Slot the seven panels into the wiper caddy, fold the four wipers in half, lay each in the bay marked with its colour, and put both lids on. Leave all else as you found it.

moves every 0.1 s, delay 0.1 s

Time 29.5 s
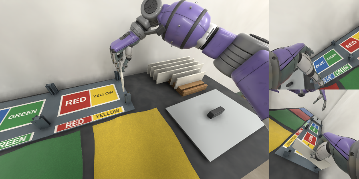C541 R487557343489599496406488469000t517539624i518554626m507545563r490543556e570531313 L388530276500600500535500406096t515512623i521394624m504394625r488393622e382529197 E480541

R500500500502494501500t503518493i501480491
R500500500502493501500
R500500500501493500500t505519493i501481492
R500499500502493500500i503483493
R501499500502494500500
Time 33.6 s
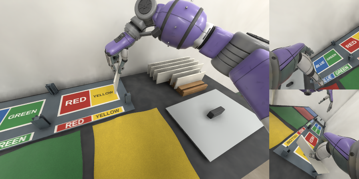C541 R483558341490599504408492461000t520539625i516554626m507545563r490543556e568531313 L388530276500600500535500406096t515512623i521394624m504394625r488393622e382529197 E480541

hold
hold
Rt499515495i503484494
Rt498513496i502486495
Rt498511496i502487495
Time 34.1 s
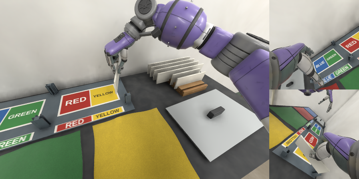C541 R483558341489599504408491461000t519539625i517554626m507545563r490543556e569531313 L388530276500600500535500406096t515512623i521394624m504394625r488393622e382529197 E480541

Rt500511496i502488495
Rt501510497i502489496
Ri502490497
Rt500510497i501491497
hold
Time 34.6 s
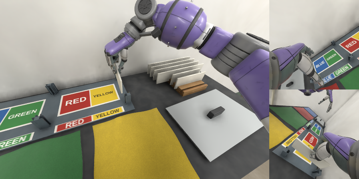C541 R483558341489599504408491461000t517538625i516554626m507545563r490543556e569531313 L388530276500600500535500406096t515512623i521394624m504394625r488393622e382529197 E480541

Rt500509497
Rr500500501
hold
Rm500500501
hold
